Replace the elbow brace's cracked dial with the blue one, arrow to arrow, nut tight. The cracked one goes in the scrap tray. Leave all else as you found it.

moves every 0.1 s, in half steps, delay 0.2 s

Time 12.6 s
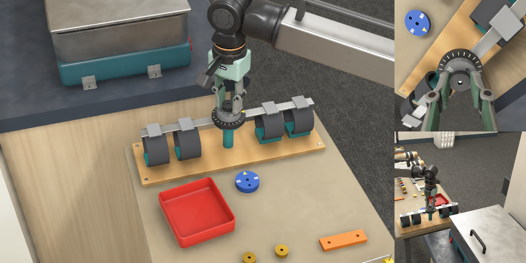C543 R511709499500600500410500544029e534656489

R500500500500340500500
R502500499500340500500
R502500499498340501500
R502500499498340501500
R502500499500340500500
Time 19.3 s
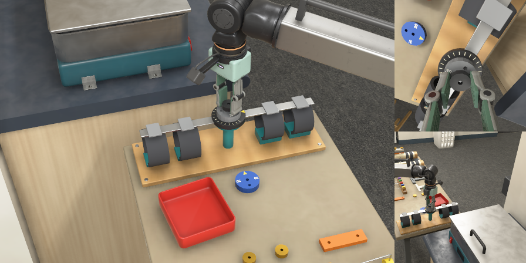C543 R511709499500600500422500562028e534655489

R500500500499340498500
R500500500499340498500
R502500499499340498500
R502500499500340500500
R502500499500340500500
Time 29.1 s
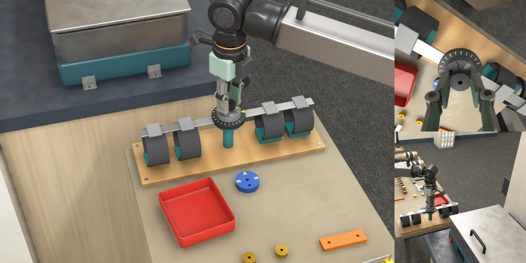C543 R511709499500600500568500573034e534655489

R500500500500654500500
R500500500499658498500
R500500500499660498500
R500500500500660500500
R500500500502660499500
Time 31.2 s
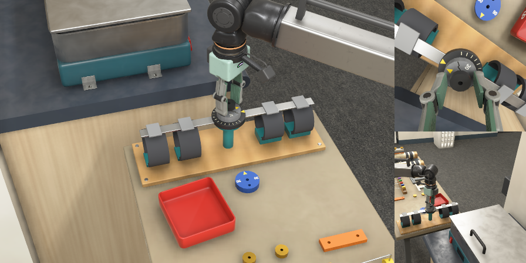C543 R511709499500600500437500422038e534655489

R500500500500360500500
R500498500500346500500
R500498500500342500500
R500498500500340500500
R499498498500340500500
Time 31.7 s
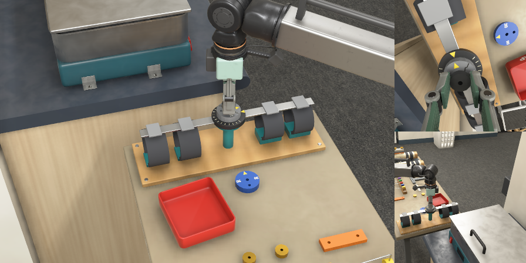C543 R511709499500600500507500400029e534655489

R499498498500340500500
R499496498500340500500
R499496498500340500500
R500496500499340498500
R500496500499340498500
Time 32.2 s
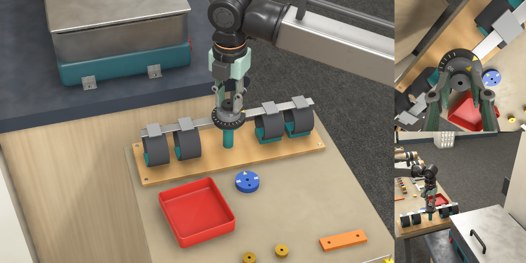C543 R511709499500600500593500462029e534655489

R502496499499346498500
R500496500500362500500
R500498500500402500500
hold
R500500500
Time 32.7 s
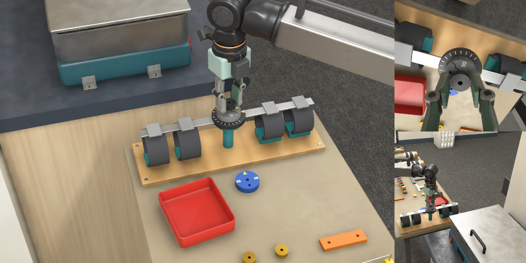C543 R511708499500600500571500570029e534654489

hold
hold
hold
R500484500
R503468498
R512464486
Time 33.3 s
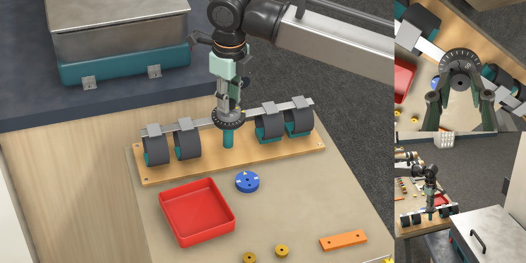C543 R511708499500600500560500580029e534654489

R525474470
R548502445
R568530421
R583554405
R589570400500502500500
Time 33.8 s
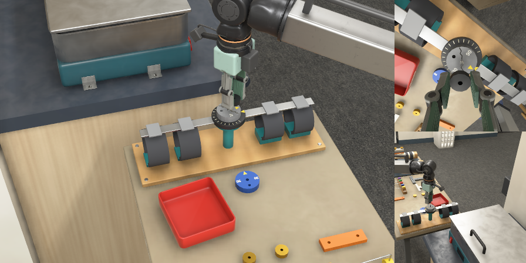C543 R514703495500600500560500580029e537650486

R589584400
R586592402
R576604412
R566608425498502501500
R546602449
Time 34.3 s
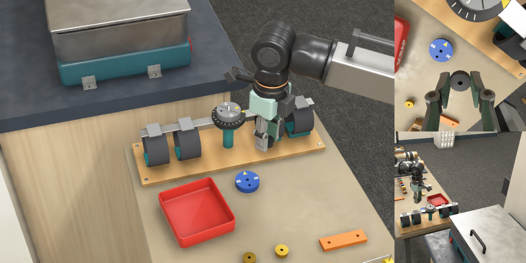C543 R533719474500600501561499579029e558667464

R526586472
R510562487
R503542495
R502522499
hold
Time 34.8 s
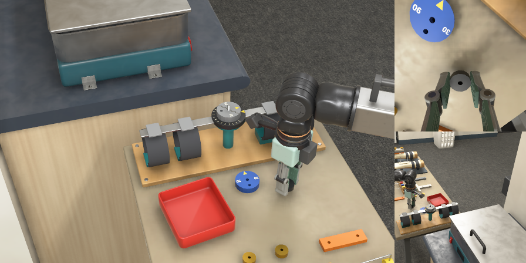C543 R541737466500600500561500579029e565681458

R500504500
hold
hold
R500502500499500498517
hold
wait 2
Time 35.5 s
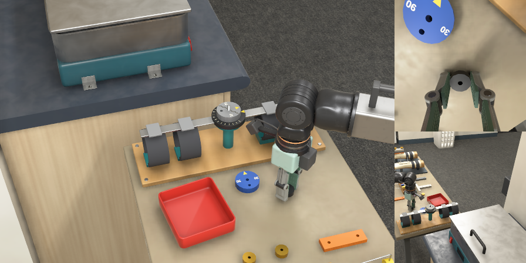C543 R541739465500600500561500579029e565682458

hold
hold
hold
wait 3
R500480500500500500524
R497458502
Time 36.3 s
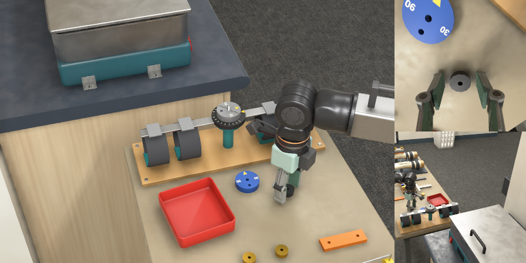C543 R541739465500600499561500579046e565682458

R488424514501502502500
R475400530
R457382549500504500500
R442380566500506500500
R431386580
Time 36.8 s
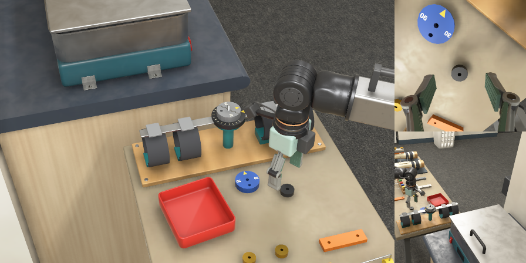C543 R538725469500600500562500578070e561669461

R422394589502506499500
R416406597502506499500
R412424602500506500500
R415460600500506500500
R426498586
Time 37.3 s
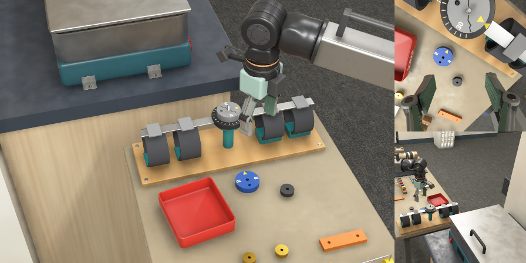C543 R522704487500600500566500576070e545651478

R446540560500504500500
R468566538
R485568517
R495554507
R498532501
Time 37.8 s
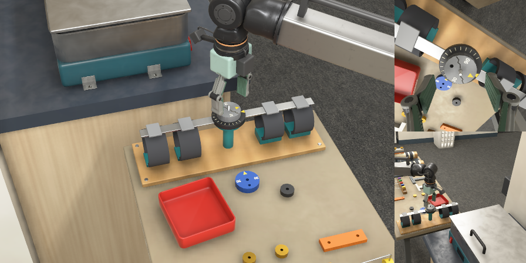C543 R511708499500600500567500574070e534653489

hold
hold
hold
hold
R500500500500500500474
hold
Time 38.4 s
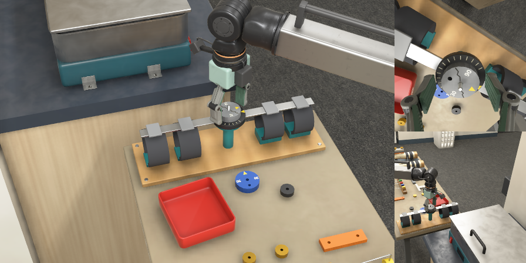C543 R511714499500600500567500574070e534660489

hold
hold
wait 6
R500492500
R500476500500500500504
R500458500
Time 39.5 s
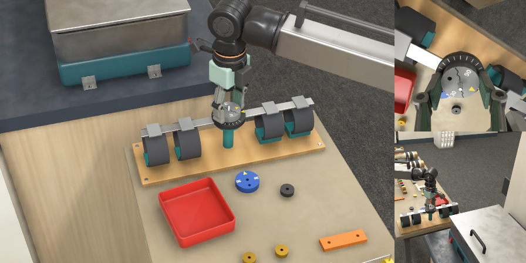C543 R511714499500600500567500574051e534660489

R500442500
R496446488
R488464466
R475490433
R465516400
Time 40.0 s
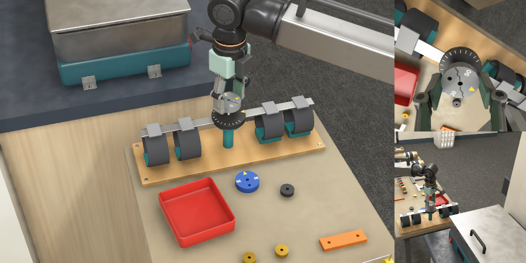C543 R511706499500600500567500574051e534653489

R456536379500498500500
R455548368
R452556365500498500500
R452562365
R455566368500498500500
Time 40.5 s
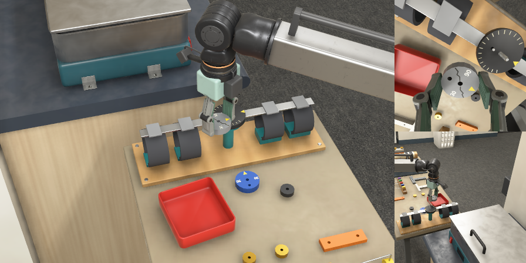C543 R503710477500600500567500574051e526657467

R456568377
R465564398
R474558429
R486542460
R494526482
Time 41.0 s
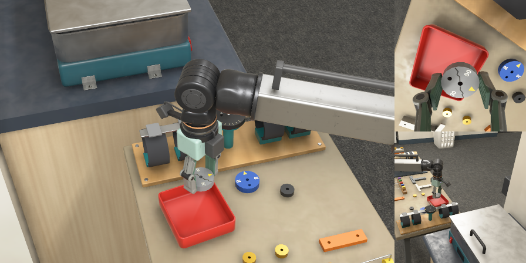C543 R495722454500600500566499575051e520666449

hold
hold
hold
R500516500
R500536500
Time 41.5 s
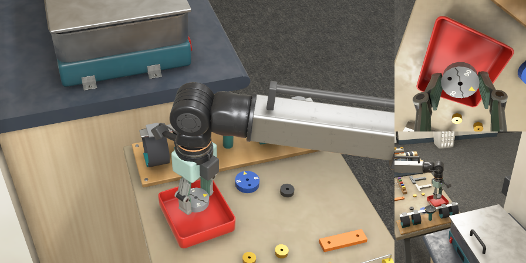C543 R494727449500600500566500575051e518671445

R500554500
R500560500
R500552500
R500538500
hold
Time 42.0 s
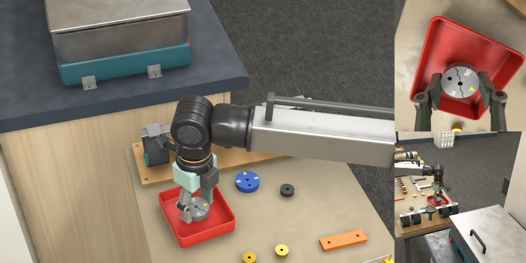C543 R494737449500600500566500575051e518680445

hold
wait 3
R500502500500500500516
hold
hold
hold
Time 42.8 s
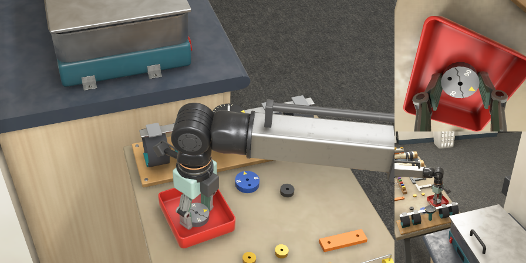C543 R494739449500600500566500575051e518682445

hold
hold
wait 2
R500482500500500500503
R500462500
R504436502500504500500
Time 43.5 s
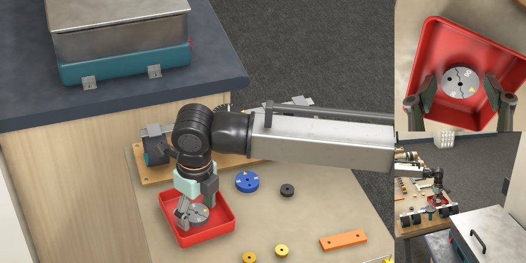C543 R494739449500600500566500575067e518682445

R507424505500516500500
R517430515500552500500
R527450525500590500500
R535470528500618500500
R536482530500632500500
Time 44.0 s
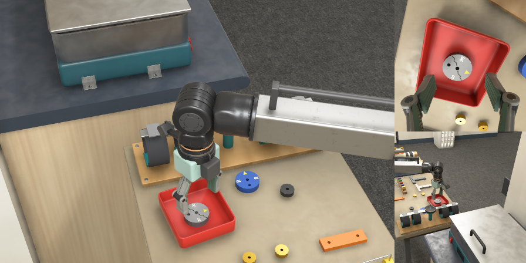C543 R495727450500600500577500564070e519672445

R536490530500636500500
R538494532500640500500
R538498532500640500500
R538500532500640500500
R536500530499638498500
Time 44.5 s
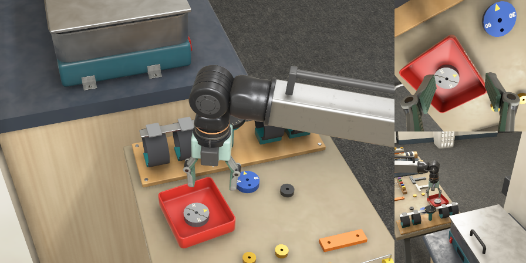C543 R502723457500600500597500477070e526668451

R536502533499640498500
R536502533499640498500
R538506532502640499500
R536506530502640499500
R538508532502640499500
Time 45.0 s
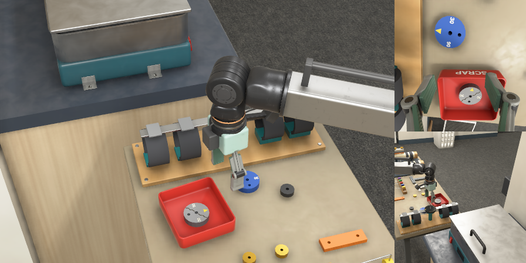C543 R510724463500600499536499407070e533668457

R539510533500638500500
R539514533500632500500
R535522528500604500500
R527528522500568500500
R517524515500536500500
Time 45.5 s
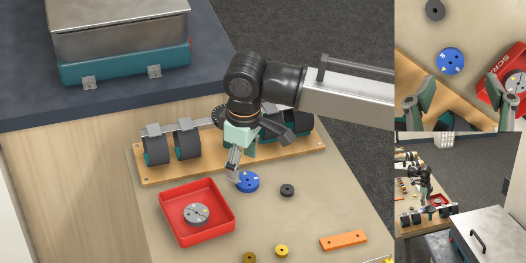C543 R518726470500600500439500421070e542671463

hold
hold
hold
hold
R500514500
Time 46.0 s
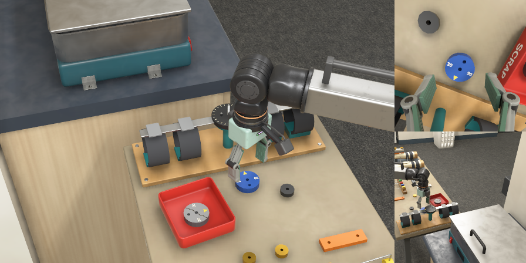C543 R520729472500600500427500432070e544673464

R502528499
R502544499
R500550500
R500546500
R500536500
R500522500
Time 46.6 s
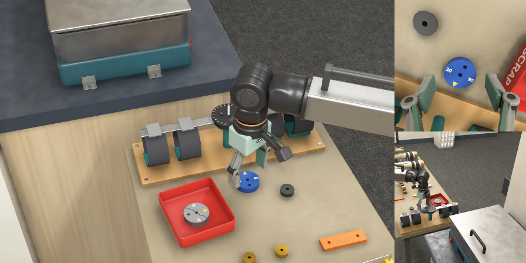C543 R521735472500600500427500431070e544678464

hold
hold
hold
hold
R500500500500500500473
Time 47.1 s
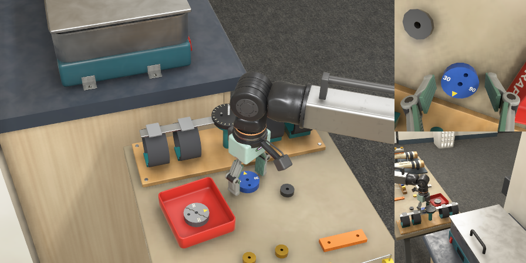C543 R520740472500600500427500431070e544682464

hold
hold
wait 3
R500490500
R500474500500502500500
R500446503500518500500
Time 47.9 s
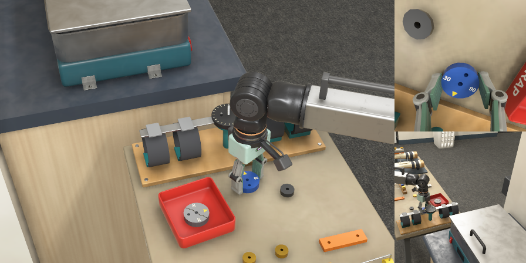C543 R520740472500600500427500431050e544682464

R499414506500544500500
R496388514500576500500
R493370523500604500500
R485366540500622500500
R479370557500632500500
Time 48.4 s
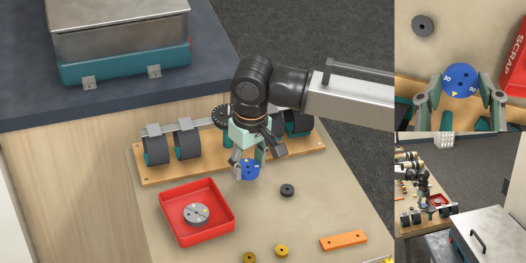C543 R520728473500600500415500447050e544672465

R473386579499636498500
R467410600499636498500
R464446607500620500500
R467490600502594499500
R474520574502560499500
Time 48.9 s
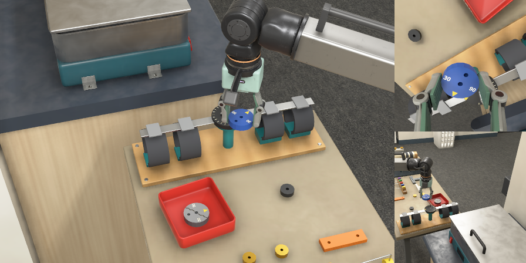C543 R516703485500600499406500533050e539650476

R485536545500532500500
R492534519
hold
hold
hold
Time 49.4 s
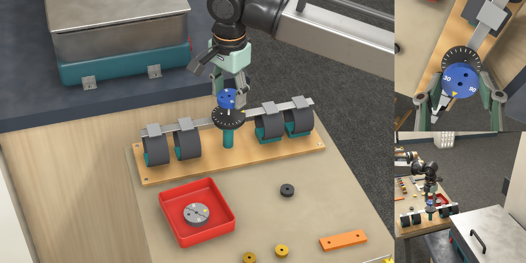C543 R511705499500600499429501570050e533651489

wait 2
R500502500
R500504500500502500500
R500508500
R500510500
R500512500
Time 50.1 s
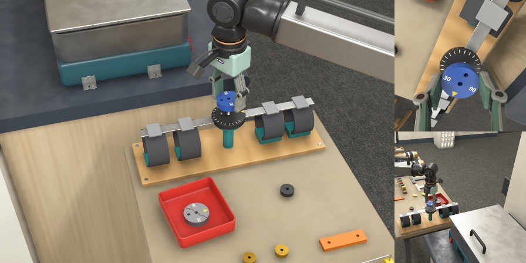C543 R511706499500600499429500571050e534653489

R500512500
R500514500
R500514500
R500514500
R500514500
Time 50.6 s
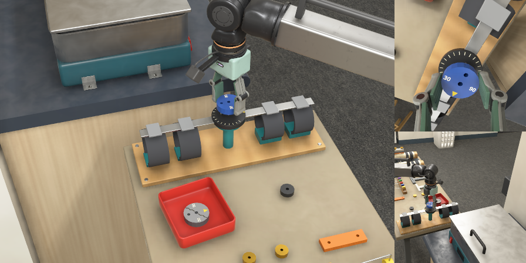C543 R511709499500600499430500571050e534655489

R500514500
R500514500
R500514500
R500512500
R500512500
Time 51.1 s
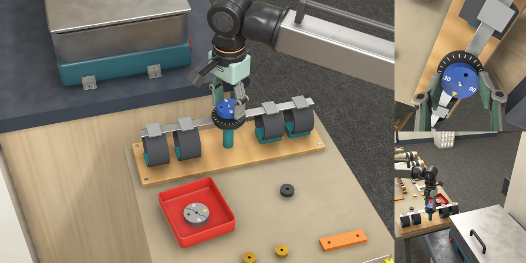C543 R511711499500600499430500571050e534657489

R502512499
hold
hold
R500504500500500500516
hold
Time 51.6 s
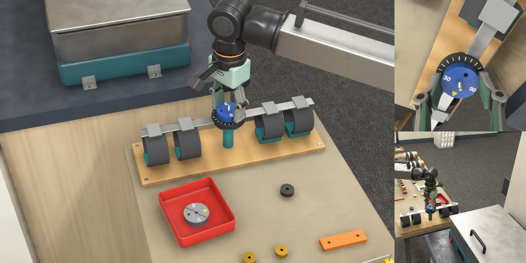C543 R511714499500600500430500571050e534659489

hold
hold
hold
hold
hold
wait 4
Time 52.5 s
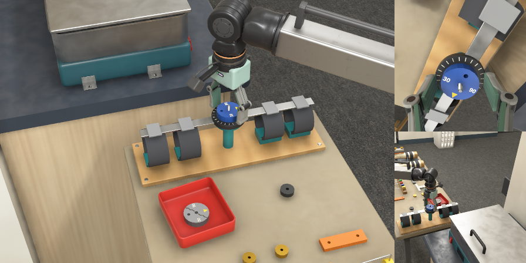C543 R511714499500600500430500571067e534660489

hold
R500480500
R502458499500498500500
R505424496500490500500
R510404490500474500500
R525410470500442500500
R544434450500406500500
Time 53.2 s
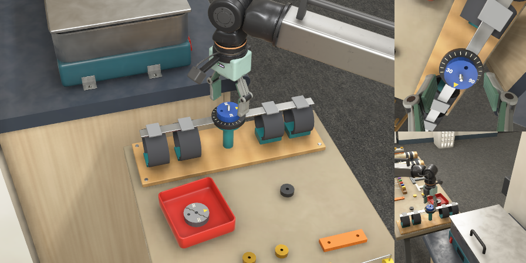C543 R511704499500600500426500567067e534651489

R560474430500378500500
R568506421500364500500
R568534421500358500500
R568550424500356500500
R564560427500354500500
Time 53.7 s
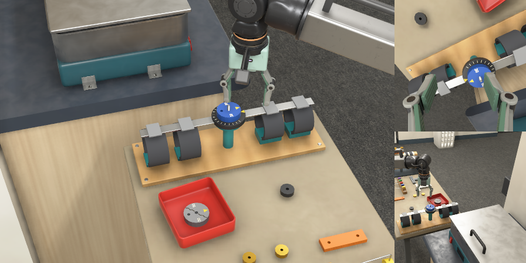C543 R521698487500600500400500505067e543645480

R562568431500354500500
R558574434500354500500
R553580441500356500500
R548588445500362500500
R541592452500376500500
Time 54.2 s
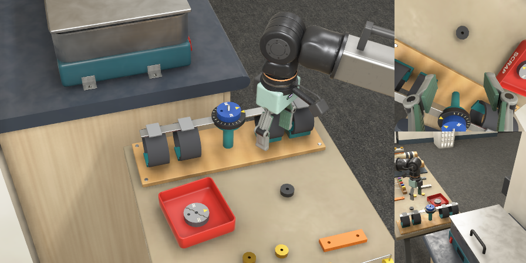C543 R534711473500600500443500418067e556656466

R530586467500412500500
R517572479500448500500
R508546491
hold
hold
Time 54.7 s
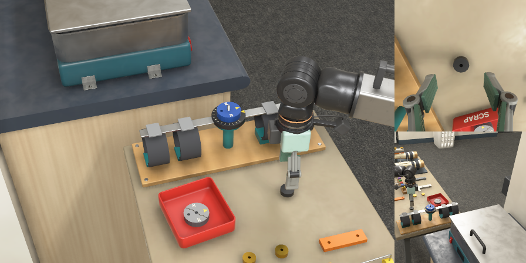C543 R541727466500600500508500400067e564671458

hold
hold
R500512500500500500479
R500526500
R500542500
R500548500
